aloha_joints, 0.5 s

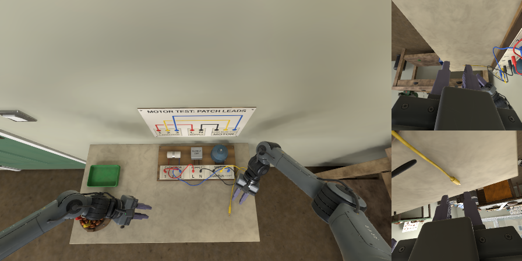R joints 30 28 -68 55 -84 -3 133, 225 -198 893, -63 33 -70, -46 -89 0, 26. L joints -7 64 -47 111 -43 -4 173, 175 206 981, -11 -62 -78, 95 -30 10, 26. Torso joints 699. Base. Head 0 69. Camera 216 0 1807, 36 0 -93, 0 -100 0
[-0.120, 1.120, -0.825, 1.945, -0.745, -0.063, 3.011, 0.27, 0.524, 0.496, -1.187, 0.964, -1.458, -0.046, 2.314, 0.27, 0.699, 0.000, 0.000, 0.000, -0.001, 1.199]

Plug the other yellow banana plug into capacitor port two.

[-0.373, 1.003, -0.452, 1.877, -0.959, 0.042, 3.011, 0.27, 0.545, 0.471, -1.215, 0.933, -1.463, -0.050, 2.299, 0.27, 0.699, 0.000, 0.000, 0.000, 0.001, 1.199]
